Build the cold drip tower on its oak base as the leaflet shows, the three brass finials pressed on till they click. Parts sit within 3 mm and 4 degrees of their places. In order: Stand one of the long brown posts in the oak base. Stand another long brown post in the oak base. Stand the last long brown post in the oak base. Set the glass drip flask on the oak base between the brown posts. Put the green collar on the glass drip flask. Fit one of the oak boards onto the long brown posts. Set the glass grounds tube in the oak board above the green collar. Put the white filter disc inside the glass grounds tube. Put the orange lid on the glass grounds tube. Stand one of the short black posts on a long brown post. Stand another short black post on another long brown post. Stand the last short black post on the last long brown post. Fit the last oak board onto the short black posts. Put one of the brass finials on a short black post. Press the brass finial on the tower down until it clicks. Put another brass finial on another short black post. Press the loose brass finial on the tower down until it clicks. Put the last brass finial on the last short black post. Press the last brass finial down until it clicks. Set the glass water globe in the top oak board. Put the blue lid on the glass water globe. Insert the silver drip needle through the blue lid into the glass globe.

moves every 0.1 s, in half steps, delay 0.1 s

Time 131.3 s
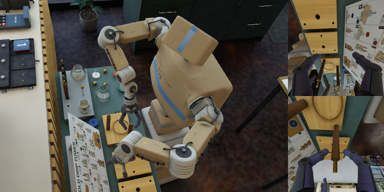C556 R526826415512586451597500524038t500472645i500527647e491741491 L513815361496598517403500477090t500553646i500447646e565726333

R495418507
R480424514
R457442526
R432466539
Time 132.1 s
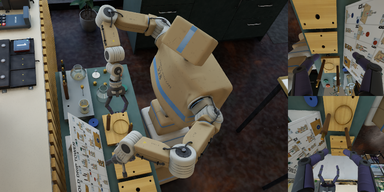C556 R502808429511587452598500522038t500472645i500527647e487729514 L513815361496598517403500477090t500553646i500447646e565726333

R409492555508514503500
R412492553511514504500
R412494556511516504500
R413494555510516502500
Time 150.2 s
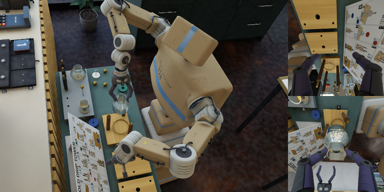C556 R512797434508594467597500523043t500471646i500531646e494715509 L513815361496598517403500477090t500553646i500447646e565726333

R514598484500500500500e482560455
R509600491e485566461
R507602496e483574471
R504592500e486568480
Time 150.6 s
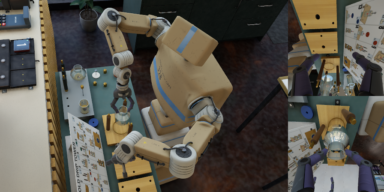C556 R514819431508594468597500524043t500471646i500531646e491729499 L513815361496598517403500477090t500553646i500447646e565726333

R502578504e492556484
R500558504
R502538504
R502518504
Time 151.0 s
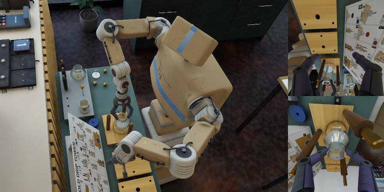C556 R515833430508594467597500524043t500471646i500531646e489739496 L513815361496598517403500477090t500553646i500447646e565726333

hold
hold
R500496504
hold
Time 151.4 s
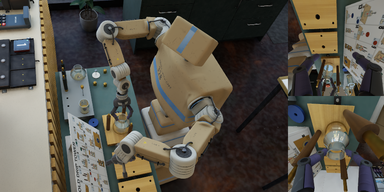C556 R515834431508594467597500524043t500471646i500531646e489739496 L513815361496598517403500477090t500553646i500447646e565726333

hold
hold
hold
hold
hold
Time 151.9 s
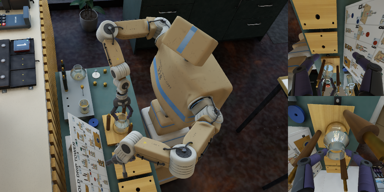C556 R514834431508594467597500523043t500471646i500531646e489739497 L513815361496598517403500477090t500553646i500447646e565726333

R500498504
hold
R502496504
hold
hold
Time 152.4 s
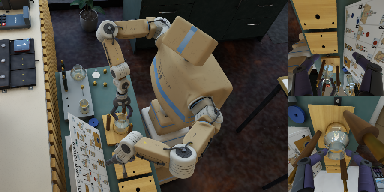C556 R514834431508594467597500523043t500471646i500531646e489739497 L513815361496598517403500477090t500553646i500447646e565726333

hold
hold
hold
R501502502
R499506503
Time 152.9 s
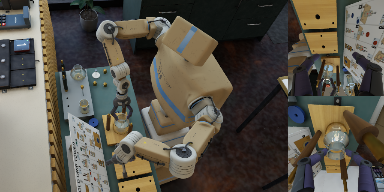C556 R514834431508594467597500523043t500471646i500531646e489740497 L513815361496598517403500477090t500553646i500447646e565726333

R499506503
R501504502
R502504504
R502504504
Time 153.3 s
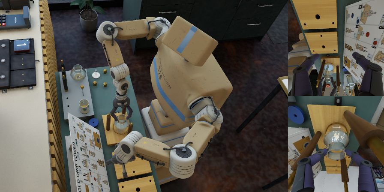C556 R514836431508594467597500523043t500471646i500531646e489741497 L513815361496598517403500477090t500553646i500447646e565726333

R501504502
R501504502
hold
hold
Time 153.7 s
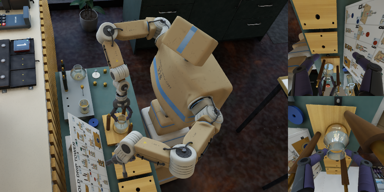C556 R514837431508594467597500524044t500471646i500531646e489742496 L513815361496598517403500477090t500553646i500447646e565726333

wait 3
R502500504t500511497i500482496
Rt500499500i500499500
Rt500498500i500502500
Rt500496500i500504500
Rt500490500i500510500
Rt500485500i500514500
Rt500489500i500510500
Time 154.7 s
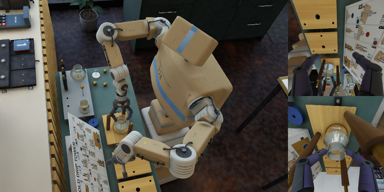C556 R514837431508594467597500523059t500462646i500538647e489743496 L513815361496598517403500477090t500553646i500447646e565726333

Rt500495500i500505500
hold
hold
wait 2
R501488502
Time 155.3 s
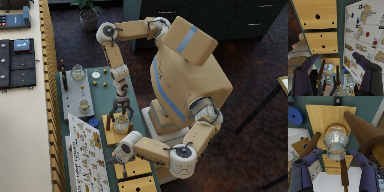C556 R514837431508594467597500523074t500455646i500545647e489742496 L513815361496598517403500477090t500553646i500447646e565726333

R501474502
R502460508
R505448520
R508454543
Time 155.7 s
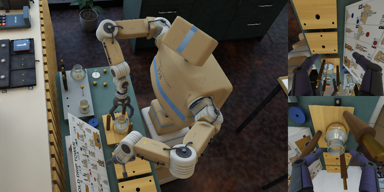C556 R514829433508594467597500523074t500455646i500545647e489737499 L513815361496598517403500477090t500553646i500447646e565726333

R510482573497498499500e487482563
R508506597495492498500
R504520606494488496500
R497532609494488496500
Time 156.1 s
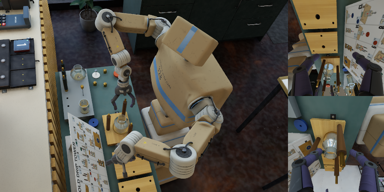C556 R516830452510593464596500528074t500455646i500545647e485737518 L513815361496598517403500477090t500553646i500447646e565726333

R485542604492486497500
R480548602492486497500
R481550599491486496500
R489550598491486496500e550552625
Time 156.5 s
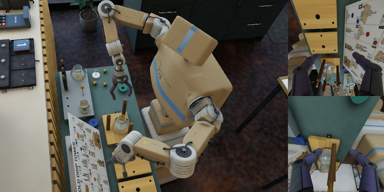C556 R512840474517590459593500538074t500455646i500545647e489748548 L513815361496598517403500477090t500553646i500447646e565726333

R501550600492486497500e563554616
R510546600495488498500e566540595
R516542595495490498500e565524579
R516534577495492498500e552518554
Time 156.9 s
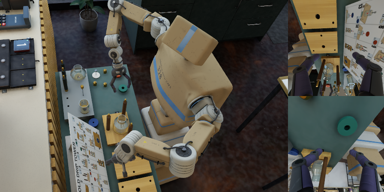C556 R514850495522587456589500546074t500455646i500545647e504757571 L513815361496598517403500477090t500553646i500447646e565726333

R511524553
R506514526
hold
hold
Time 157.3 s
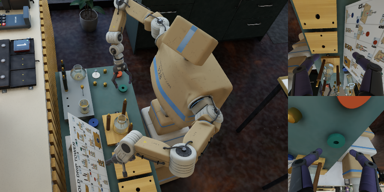C556 R515854502524586455588500547074t500455646i500545647e509758575 L513815361496599517403500477090t500553646i500447646e565726333

R502496499
hold
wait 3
R501498497
hold
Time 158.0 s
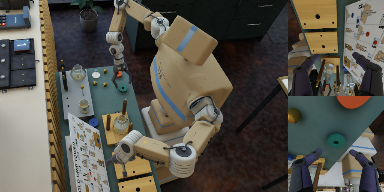C556 R515854502524586456588500547074t500455646i500545647e509758575 L513815361496599517403500477090t500553646i500447646e565726333

hold
hold
R502506499
R504516498
R502528499
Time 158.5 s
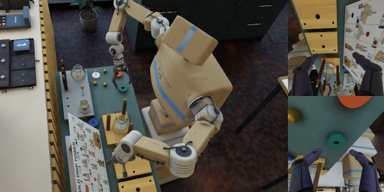C556 R515856502524586456588500548074t500455646i500545647e508759574 L513815361496599517403500477090t500553646i500447646e565726333

R501536497
R502530499
R503520501
R501510502
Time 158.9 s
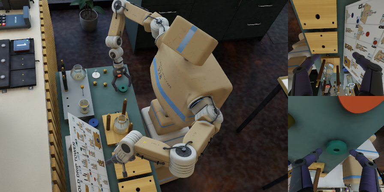C556 R515863502524586456588500548074t500455646i500545647e506763572 L513815361496599517403500477090t500553646i500447646e565726333

hold
hold
R502496499
hold
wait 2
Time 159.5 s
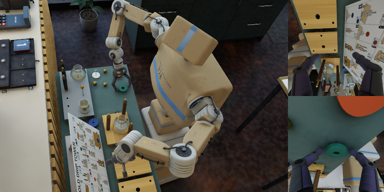C556 R515864502524586456588500547074t500455646i500545647e506763572 L513815361496599517403500477090t500553646i500447646e565726333

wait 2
Rt500505500i500495500
hold
Rt500505500i500495500
Rt500505500i500495500
Rt500505500i500495500
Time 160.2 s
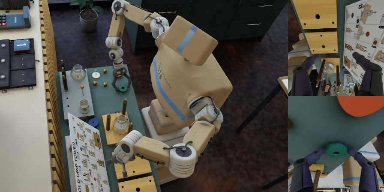C556 R515864502524586456588500547063t500460646i500540647e506763572 L513815361496599517403500477090t500553646i500447646e565726333

Rt500505500i500495500
Rt500505500i500495500
Rt500505500i500495500
Rt500502500
Rt500508498i500486497
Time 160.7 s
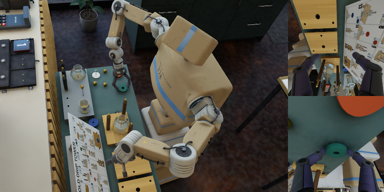C556 R515864502524586456588500547053t500466646i500535647e506763572 L513815361496599517403500477090t500553646i500447646e565726333

Rt500514496i500477494
R502498499t500517496i500474493
R502490499t500518496i500474493
R502476499
R499456489
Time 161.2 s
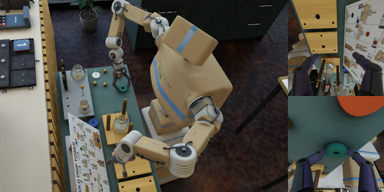C556 R515863502524586456588500547050t500467646i500534646e506762572 L513815361496599517403500477090t500553646i500447646e565726333

R493432472500504500500
R487422453502508499500
R479428432502512499500e462472465
R475436419500516500500
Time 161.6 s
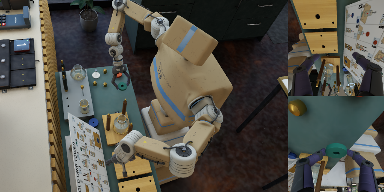C556 R512848494521587455590500543050t500467646i500534646e503757570 L513815361496599517403500477090t500553646i500447646e565726333

R471438416499516498500
R465436417499518498500
R461436419500518500500
R459436422500518500500
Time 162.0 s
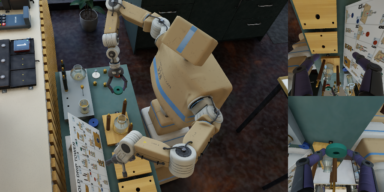C556 R505835476516587453595500531050t500467646i500534646e494751557 L513815361496599517403500477090t500553646i500447646e565726333

R457436423500518500500
R470436419498518501500
R495436415498518501500e477456422
R523442417500518500500e480458412
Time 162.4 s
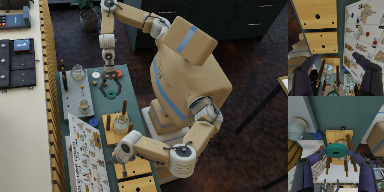C556 R497822458509587451598500518050t500467646i500534646e487742542 L513815361496599517403500477090t500553646i500447646e565726333

R547450420500518500500e485462409
R558464424498516501500e492470403
R560486432500514500500
R552510443500514500500
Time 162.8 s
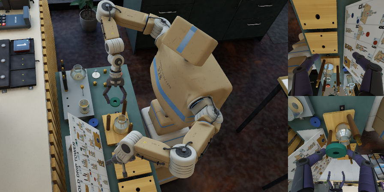C556 R506813440503587450600500506050t500467646i500534646e485736520 L513815361496599517403500477090t500553646i500447646e565726333

R541536457498512501500
R530552471
R518558487499504498500
R507552496
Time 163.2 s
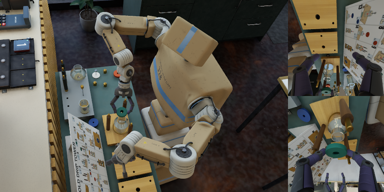C556 R514822431499587450600500499050t500467646i500534646e486744508 L513815361496598517403500477090t500553646i500447646e565726333

R503536501
R504518503
hold
hold
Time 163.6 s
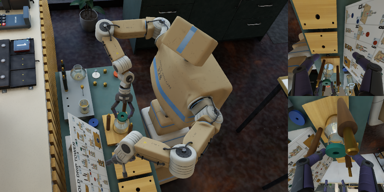C556 R515829431499587450600499498050t500467646i500534646e486749507 L513815361496598517403500477090t500553646i500447646e565726333

hold
hold
hold
R501498502
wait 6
R500496504
hold
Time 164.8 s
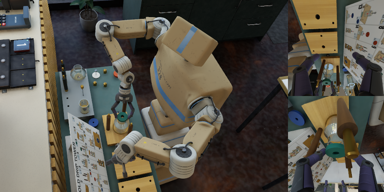C556 R514829431499587450600499498050t500467646i500534646e486749507 L513815361496598517403500477090t500553646i500447646e565726333

R502498504
hold
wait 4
R502500504
R500504504
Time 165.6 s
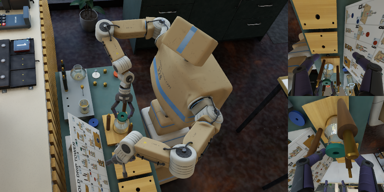C556 R515830431499587450600499498050t500467646i500534646e486749507 L513815361496598517403500477090t500553646i500447646e565726333

R499506503
R501504502
R501504502
R501506502
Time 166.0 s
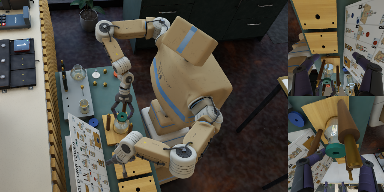C556 R514831431499587450600499498050t500467646i500534646e485750508 L513815361496598517403500477090t500553646i500447646e565726333

R501508502
R503508501
hold
R502500504
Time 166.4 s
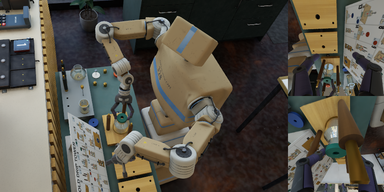C556 R514833431499587450600500498050t500467646i500534646e486752508 L513815361496598517403500477090t500553646i500447646e565726333

hold
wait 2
Rt500509499i500487498 L509502496500498500500
Rt500499500i500499500 L516510487500494500500
Rt500498500i500502500 L522518482498484501500
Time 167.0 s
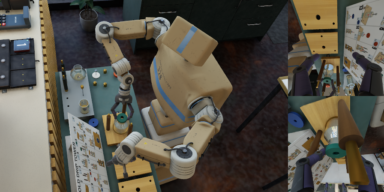C556 R514833431499587450600500498052t500466646i500535647e486752508 L515816359496598517403500475090t500553646i500447646e567727332

R502498504t500496500i500504500 L527526478498474501500
R501486502t500490500i500510500 L526526476500466500500
R502470504t500489500i500510500 L525524478500464500500
R498450514t500493500i500506500e497452513 L523524479500462500500
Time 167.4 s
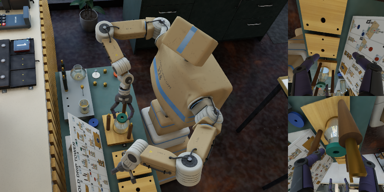C556 R514830431499587450600499498069t500457646i500543647e485750508 L520822354492599515412500453090t500553646i500447646e573732326

R492434529t500498500e496440529 L523522479500462500500
R484428548504496500500 L524522481498464501500
R479428564509494500500 L523524479498464501500
R472428574516490501500 L523524479500462500500
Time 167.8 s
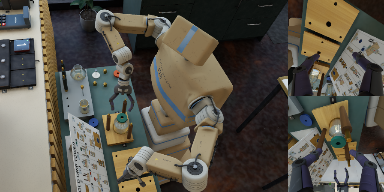C556 R511815441500588453600500500073t500455646i500545647e485736518 L525828349488599512429500430090t500553646i500447646e579736323

R472434574521484501500 L521522480500464500500
R470436578522482500500 L522524478500464500500
R469440581523482502500 L521522478500462500500
R467440581524484504500 L521522480498462501500
